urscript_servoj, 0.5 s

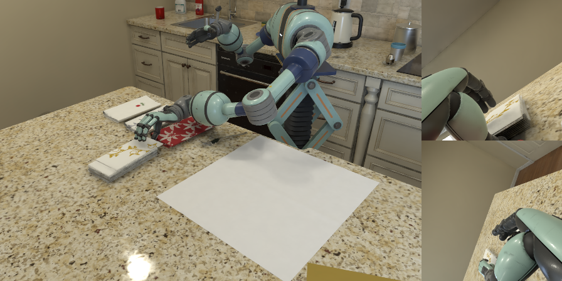R joints 29 42 -19 140 -122 49 -64, 447 -57 267, 2 100 7, 96 0 -28, 96, tips 15 -12 123, 21 106 124, 4 106 125, -13 107 122. L joints 63 48 -83 94 -13 -96 103, 662 413 36, 48 57 -67, -43 -51 -75, 47, tips 15 -16 124, 21 -78 126, 4 -77 125, -12 -78 122. Torso joints 406. Camera 486 1499 638, -4 -87 -49, -100 5 -1
servoj([0.5059, 0.7391, -0.3304, 2.4493, -2.1209, 0.8513, -1.1139]) # right
rq_move(0) # right
set_thumb([0.015, -0.012, 0.123]) # right
set_index([0.021, 0.106, 0.124]) # right
set_middle([0.004, 0.106, 0.125]) # right
set_ring([-0.013, 0.107, 0.122]) # right
servoj([1.1037, 0.8293, -1.4550, 1.6333, -0.2318, -1.6753, 1.7961]) # left
rq_move(131) # left
set_thumb([0.015, -0.016, 0.124]) # left
set_index([0.021, -0.078, 0.126]) # left
set_middle([0.004, -0.077, 0.125]) # left
set_ring([-0.012, -0.078, 0.122]) # left
set_torso([0.406])

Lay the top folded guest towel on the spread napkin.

servoj([1.0960, 0.8264, -1.4555, 1.6408, -0.2381, -1.6869, 1.7990]) # left
rq_move(176) # left
set_thumb([0.015, -0.023, 0.124]) # left
set_index([0.021, -0.067, 0.126]) # left
set_middle([0.004, -0.067, 0.125]) # left
set_ring([-0.012, -0.068, 0.122]) # left
